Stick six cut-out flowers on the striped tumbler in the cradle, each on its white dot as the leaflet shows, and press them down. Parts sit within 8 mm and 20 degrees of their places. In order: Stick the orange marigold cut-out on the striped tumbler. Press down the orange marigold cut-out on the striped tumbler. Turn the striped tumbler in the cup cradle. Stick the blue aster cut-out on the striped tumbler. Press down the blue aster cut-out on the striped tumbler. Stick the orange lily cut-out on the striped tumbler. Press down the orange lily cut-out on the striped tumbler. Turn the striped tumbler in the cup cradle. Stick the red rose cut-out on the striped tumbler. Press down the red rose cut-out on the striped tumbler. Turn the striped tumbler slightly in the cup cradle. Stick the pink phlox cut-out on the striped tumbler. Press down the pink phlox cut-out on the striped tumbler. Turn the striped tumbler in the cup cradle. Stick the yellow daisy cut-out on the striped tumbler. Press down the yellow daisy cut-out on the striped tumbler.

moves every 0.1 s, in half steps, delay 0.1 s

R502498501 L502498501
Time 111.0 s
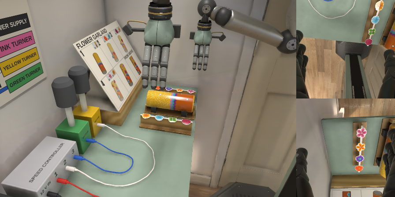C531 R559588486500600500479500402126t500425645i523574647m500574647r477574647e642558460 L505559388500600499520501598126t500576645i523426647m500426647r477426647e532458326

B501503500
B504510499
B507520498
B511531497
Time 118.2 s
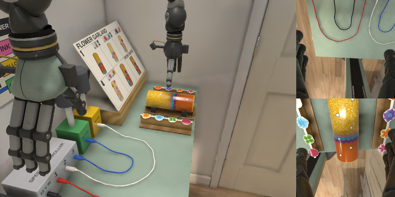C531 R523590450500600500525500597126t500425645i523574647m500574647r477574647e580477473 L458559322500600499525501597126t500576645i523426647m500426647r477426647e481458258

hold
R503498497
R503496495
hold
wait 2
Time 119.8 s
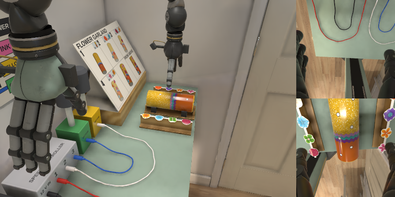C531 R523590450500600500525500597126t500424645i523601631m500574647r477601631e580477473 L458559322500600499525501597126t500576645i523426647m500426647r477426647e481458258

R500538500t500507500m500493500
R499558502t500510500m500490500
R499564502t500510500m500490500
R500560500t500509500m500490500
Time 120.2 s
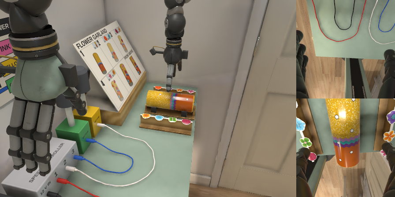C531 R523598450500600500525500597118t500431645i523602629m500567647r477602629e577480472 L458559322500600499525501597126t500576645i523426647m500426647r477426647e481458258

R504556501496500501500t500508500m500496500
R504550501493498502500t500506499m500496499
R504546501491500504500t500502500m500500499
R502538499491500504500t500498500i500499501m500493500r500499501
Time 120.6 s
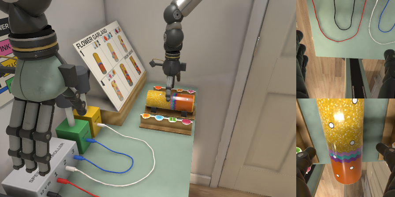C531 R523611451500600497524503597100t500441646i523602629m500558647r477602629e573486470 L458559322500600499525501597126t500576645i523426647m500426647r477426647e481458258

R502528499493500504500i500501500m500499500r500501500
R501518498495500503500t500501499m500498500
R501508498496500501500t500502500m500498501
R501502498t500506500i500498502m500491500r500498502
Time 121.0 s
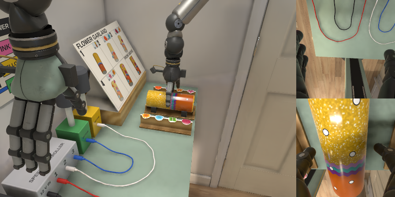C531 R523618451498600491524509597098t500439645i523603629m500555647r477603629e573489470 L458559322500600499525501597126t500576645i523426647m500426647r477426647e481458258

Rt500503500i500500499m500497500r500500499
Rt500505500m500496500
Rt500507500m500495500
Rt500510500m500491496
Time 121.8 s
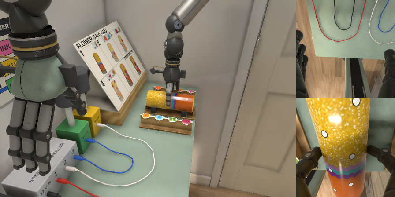C531 R523618451498599490524510596071t500452644i523598633m500541641r477598633e573490469 L458559322500600499525501597126t500576645i523426647m500426647r477426647e481458258

Rt500502503i500501500m500486500r500501500
Rt500506503i500497502m500483498r500497502
Rt500508501i500495504m500485498r500495504
Rt500513500i500494505m500484491r500494505
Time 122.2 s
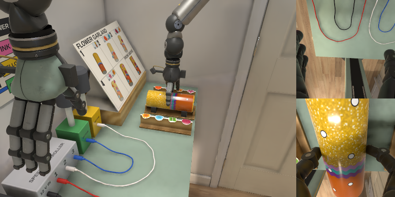C531 R523618451498599490524510596070t500451644i523597634m500538643r477597634e573489470 L458559322500600499525501597126t500576645i523426647m500426647r477426647e481458258

Ri500493505r500493505
hold
Rm500487496
Ri500496502r500496502
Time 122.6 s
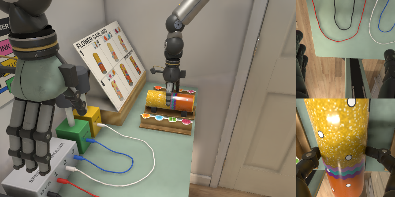C531 R523618451498599490524511596068t500451645i523590639m500537638r477590639e573490469 L458559322500600499525501597126t500576645i523426647m500426647r477426647e481458258

R502496499
R502494499i500496502r500496502
R501492496504500499500i500495503r500495503e486490498
R500492494511500499500e483496495
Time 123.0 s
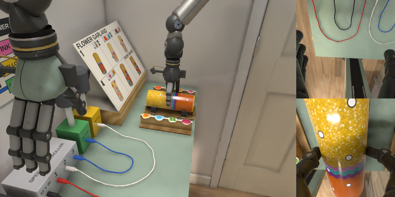C531 R523618451498599490524510596068t500452645i523585642m500538638r477585642e573489470 L458559322500600499525501597126t500576645i523426647m500426647r477426647e481458258

R500492492519500497500e473502491
R502494492527500493500
R500496492529500493500
R500496494524500494500
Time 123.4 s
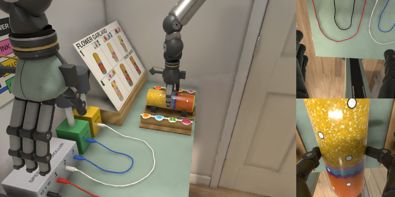C531 R523617450501600506524494597068t500452645i523581644m500538638r477581644e568489468 L458559322500600499525501597126t500576645i523426647m500426647r477426647e481458258

R502500494516500496500
R501504496
R502504499t500506500m500493499
Rt500499500m500499500
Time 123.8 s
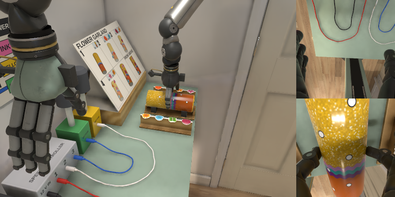C531 R522618450504599515524485596068t500452645i523581644m500538638r477581644e562490465 L458559322500600499525501597126t500576645i523426647m500426647r477426647e481458258

Rm500500501
Rt500499500m500500502
Rt500499500m500500502
Rt500498500m500500503
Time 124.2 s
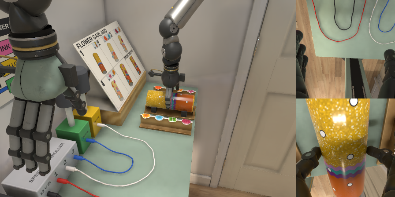C531 R522618450504599515524485596072t500451645i523581644m500541640r477581644e562491465 L458559322500600499525501597126t500576645i523426647m500426647r477426647e481458258

Rt500495500i500501499m500504507r500501499
Rt500492500i500511493m500512507r500511493
Ri500513492m500512505r500513492
Rt500497500i500513491m500506501r500513491
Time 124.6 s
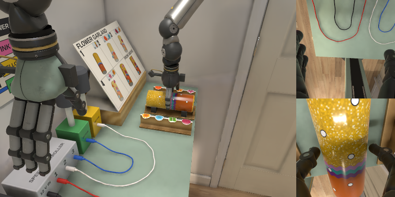C531 R522618450504599515524485596085t500446645i523586641m500549647r477586641e562491465 L458559322500600499525501597126t500576645i523426647m500426647r477426647e481458258

Ri500512491r500512491
Rt500501500i500509493m500499499r500509493
Rt500502500
Rt500502500i500503497r500503497
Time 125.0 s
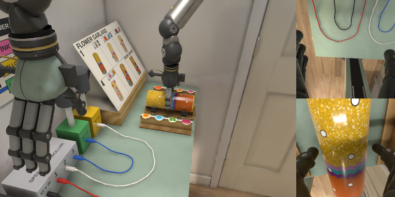C531 R522618450504599515524485596090t500444645i523601631m500552647r477601631e562491465 L458559322500600499525501597126t500576645i523426647m500426647r477426647e481458258

hold
hold
R503486497498500501500
R501472496493500502500t500501500m500499500
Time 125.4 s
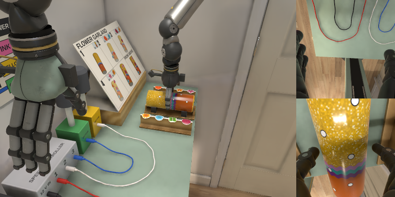C531 R522618450504599515524485596088t500446645i523602629m500552647r477602629e562491465 L458559322500600499525501597126t500576645i523426647m500426647r477426647e481458258

R501460498489500503500t500505500m500495500
R502452501484500504500t500508500m500492499
R503448503484500504500t500511496m500489495
R502450509485500502500t500509494m500489490
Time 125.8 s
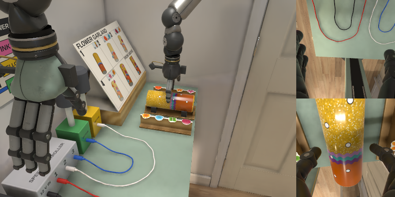C531 R523609450501600506524494597078t500451645i523602629m500546646r477602629e569486469 L458559322500600499525501597126t500576645i523426647m500426647r477426647e481458258

R496462524491500502500t500507494m500489487
R487478540t500506493m500490489
R482488551t500507490m500496493
R478492558t500509490m500497497
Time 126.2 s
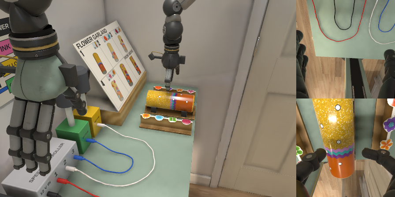C531 R521603456500600500524500597053t500460638i523602629m500531633r477602629e575482472 L458559322500600499525501597126t500576645i523426647m500426647r477426647e481458258

R479496563t500507496m500501500
R480500565t500500503i500498502m500495498r500498502
R479504569t500496503i500501500m500498500r500501500
R477510569t500499498
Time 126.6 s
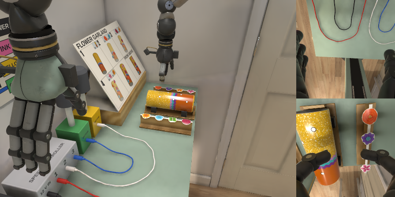C531 R516603471500600500525500597044t500467632i523602630m500529630r477602630e574481471 L458559322500600499525501597126t500576645i523426647m500426647r477426647e481458258

R479520565t500502496
R483532555t500504497
R491546535t500501500i500499501m500497499r500499501
R496554515t500499500m500500499
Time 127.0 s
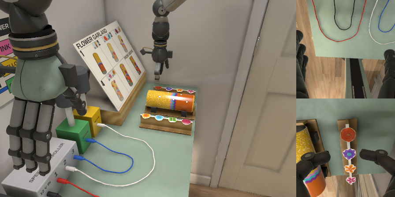C531 R512609484500600500525500597043t500468629i523603629m500529631r477603629e567485468 L458559322500600499525501597126t500576645i523426647m500426647r477426647e481458258

R499556502t500502500
R502550499m500501500
R503528497
hold
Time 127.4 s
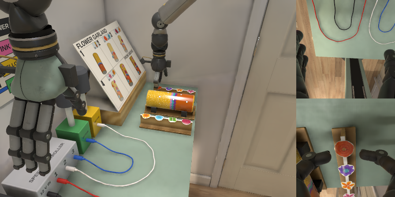C531 R511621485500600500525500597042t500469629i523602629m500528630r477602629e561494464 L458559322500600499525501597126t500576645i523426647m500426647r477426647e481458258

hold
hold
hold
R501508498
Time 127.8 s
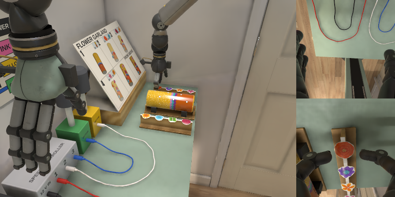C531 R511621485500600500525500597041t500470629i523602630m500528630r477602630e561495464 L458559322500600499525501597126t500576645i523426647m500426647r477426647e481458258

R501520496
R502518494
R502508499
hold
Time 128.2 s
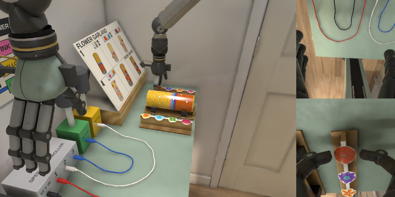C531 R511624485500600500525500597041t500470629i523602630m500528630r477602630e560497462 L458559322500600499525501597126t500576645i523426647m500426647r477426647e481458258

hold
Rt500502500m500499501
Rt500505500m500496501
Rm500495500
Rt500505500m500495500
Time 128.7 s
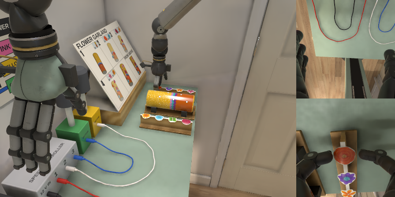C531 R511625485500600500525500597037t500472630i523602630m500526631r477602630e559498462 L458559322500600499525501597126t500576645i523426647m500426647r477426647e481458258

Rt500499500m500495500
Rt500498499m500495500
Rm500495500
Rm500498500
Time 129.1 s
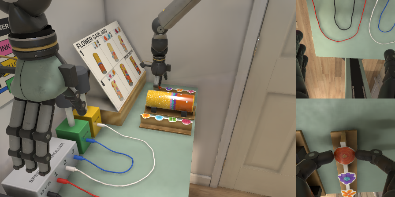C531 R511625485500600500525500597031t500472629i523602630m500521631r477602630e559497462 L458559322500600499525501597126t500576645i523426647m500426647r477426647e481458258

Rt500502499i500499501m500498499r500499501
Ri500498502r500498502
Rt500503500i500497502m500498499r500497502
Ri500497502r500497502
Rm500497499
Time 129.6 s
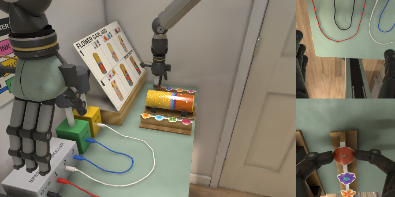C531 R511625485500600500525500597030t500473629i523600631m500520631r477600631e559497462 L458559322500600499525501597126t500576645i523426647m500426647r477426647e481458258

Ri500496503r500496503
hold
hold
R503496497
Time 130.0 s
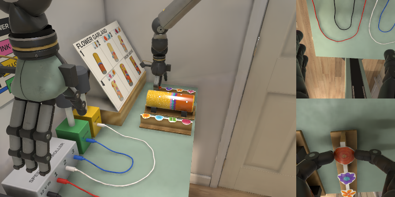C531 R511625485500600500525500597029t500473629i523596634m500520631r477596634e559497462 L458559322500600499525501597126t500576645i523426647m500426647r477426647e481458258

R503494497
hold
Rt500502499
hold
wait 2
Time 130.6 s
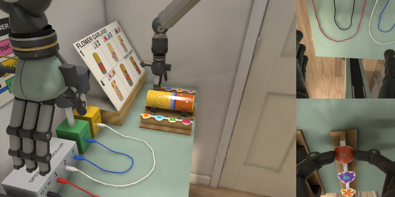C531 R511624485500600500525500597026t500475628i523595635m500519630r477595635e560497462 L458559322500600499525501597126t500576645i523426647m500426647r477426647e481458258

R501496496t500501500
Ri500501500r500501500
hold
R502494499i500501499r500501499
R502492499i500502498r500502498
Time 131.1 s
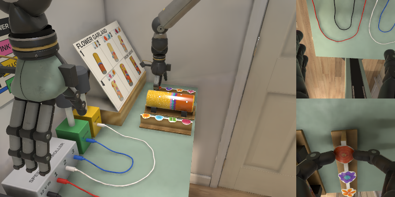C531 R511624485500600500525500597025t500475629i523597634m500518630r477597634e560497462 L458559322500600499525501597126t500576645i523426647m500426647r477426647e481458258

R502488499i500503498r500503498
R502482499
R502458499t500501500
R503434495
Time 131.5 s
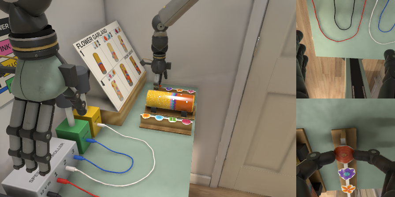C531 R511621485500600500525500597025t500475629i523598633m500518630r477598633e561495463 L458559322500600499525501597126t500576645i523426647m500426647r477426647e481458258

R509424484
R519424468i500499500m500498500r500499500e537444524
R534442443t500501500
R548462420i500499501r500499501
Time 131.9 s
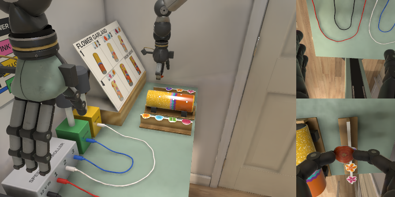C531 R514605481499600501525499597025t500476629i523598633m500518630r477598633e568484469 L458559322500600499525501597126t500576645i523426647m500426647r477426647e481458258

R555482411t500502500
R555492411
R554496413
R548498420i500501499r500501499
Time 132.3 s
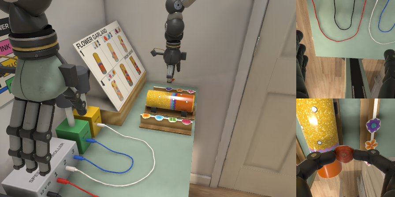C531 R525602462500600501525499597024t500476629i523598633m500518631r477598633e580480473 L458559322500600499525501597126t500576645i523426647m500426647r477426647e481458258

R545498425
R540498436
R525498459i500499501m500498499r500499501
hold
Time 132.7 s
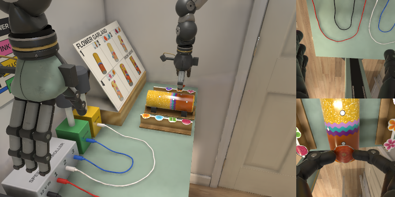C531 R534602447500600501524499597024t500476629i523599632m500518631r477599632e584481473 L458559322500600499525501597126t500576645i523426647m500426647r477426647e481459258

hold
Ri500501499r500501499
R502500499498500499500
R502514499496500501500
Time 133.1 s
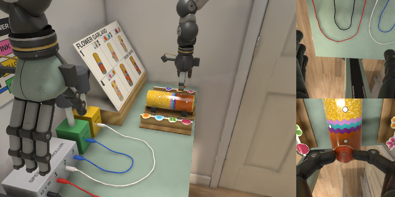C531 R534602447500600500524500597024t500476629i523598633m500518631r477598633e584481473 L458559322500600499525501597126t500576645i523426647m500426647r477426647e481459258

R502528499496500501500i500500499r500500499
R504534501493500502500i500499501r500499501
R502532501493500502500
R502526501
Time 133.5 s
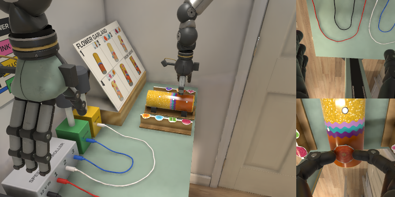C531 R535609447499600496525504597024t500476629i523599632m500518631r477599632e584483473 L458559322500600499525501597126t500576645i523426647m500426647r477426647e481458258

R501518496i500500499r500500499
R501510498
R502504499i500502498r500502498
Rt500500499m500500499
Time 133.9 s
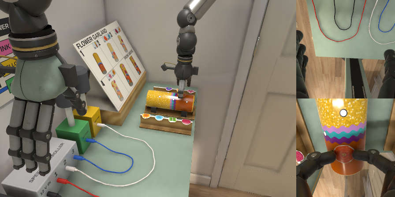C531 R534613447499600495524505597024t500476629i523598632m500518631r477598632e582485472 L458559322500600499525501597126t500576645i523426647m500426647r477426647e481459258

Rt500498500i500503498m500505500r500503498
Rt500496500i500503498m500508500r500503498
R501498496m500508500
hold
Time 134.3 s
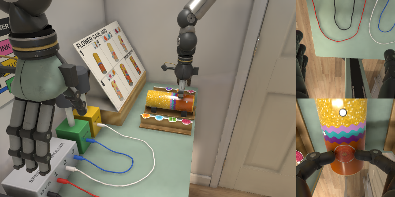C531 R535613447499600495524505597031t500474629i523603629m500523630r477603629e582485472 L458559322500600499525501597126t500576645i523426647m500426647r477426647e481458258

Rm500502500
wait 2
Rt500498500m500503500
R501494498t500498500
R501490498
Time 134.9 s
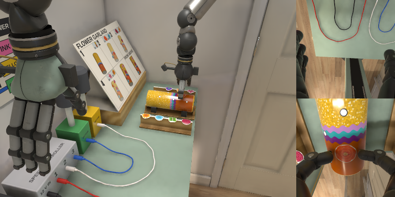C531 R535613447499600495524505597037t500472629i523603629m500526630r477603629e582485472 L458559322500600499525501597126t500576645i523426647m500426647r477426647e481458258

R502486499m500501500
hold
R502494499
hold
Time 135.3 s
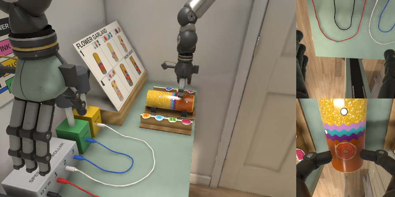C531 R535611447499600495524505597041t500470629i523603629m500529630r477603629e583484473 L458559322500600499525501597126t500576645i523426647m500426647r477426647e481458258

hold
R503494511516500496500
R508492525531500494500e463500492
R509490529538500491500e451502489
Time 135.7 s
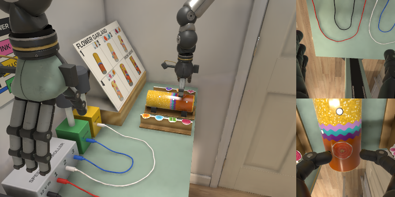C531 R535610450501600503525497597041t500470629i523603629m500529630r477603629e582484473 L458559322500600499525501597126t500576645i523426647m500426647r477426647e481459258

R510492525534500490500e452508487
R505496514522500496500e463504490
R503504505e479506492
R502508501
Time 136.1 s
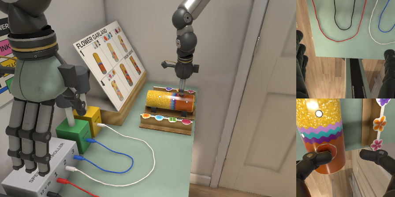C531 R536609455505597522524478594041t500470629i523603629m500529630r477603629e574485471 L458559322500600499525501597126t500576645i523426647m500426647r477426647e481458258

R503510497
hold
R502504499
Rt500498501
Rt500497502
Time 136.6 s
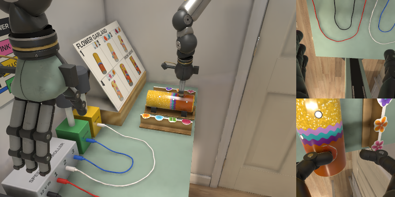C531 R536611455505598522524478595039t500472628i523603629m500529630r477603629e574486470 L458559321500600499525501597126t500576645i523426647m500426647r477426647e481458258

R502500499
R502488499
R502474499502504501500t500495502m500501500
R499472498500528506500t500493503m500505502
R499478496499554510500t500492507m500508507
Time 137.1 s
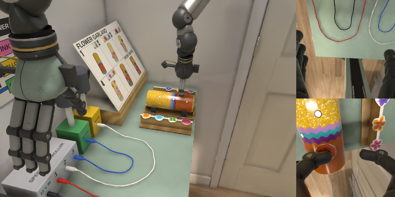C531 R536608455505597522525478594042t500469629i523603629m500529630r477603629e575484471 L458559322500600499525501597126t500576645i523426647m500426647r477426647e481458258

R497482495498566514500t500490510m500511511
R497482497498572514500t500489513m500510513
R495482497498576514500t500489510m500511510
R491482495498580516500t500489506m500510505
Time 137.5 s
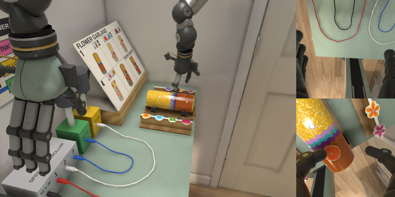C531 R536604454505598518567483572065t500458639i523603629m500541641r477603629e579484472 L458559322500600499525501597126t500576645i523426647m500426647r477426647e481458258

R489482493498584516500t500489502m500510502e504496501
R488484493498590514500m500508500e498494501
R482488491498596514500m500505500
R480492490496596514500
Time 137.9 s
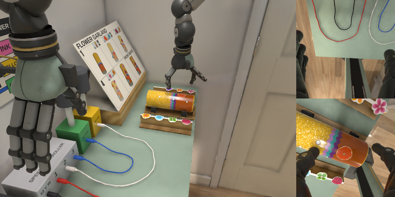C531 R533601453504599514598494518091t500445646i523603629m500553647r477603629e581483473 L458559322500600499525501597126t500576645i523426647m500426647r477426647e481459258

R480496489497596512500
R482500491497598512500
R482502489495594511500
R482502491495594509500
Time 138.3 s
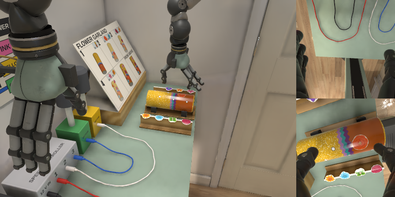C531 R528600451503600509585502448093t500444645i523603629m500555647r477603629e580485472 L458559322500600499525501597126t500576645i523426647m500426647r477426647e481458258

R484502491496590507500e486504496
R484502491495584505500
R486504492495578505500
R490508491495574503500
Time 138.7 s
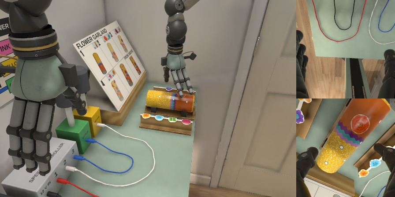C531 R524601450501600504534503406093t500444645i523603629m500555647r477603629e579486472 L458559322500600499525501597126t500576645i523426647m500426647r477426647e481458258

R495510495497570503500
R499514498497564503500
R502530499502540501500
R501544496506514500500
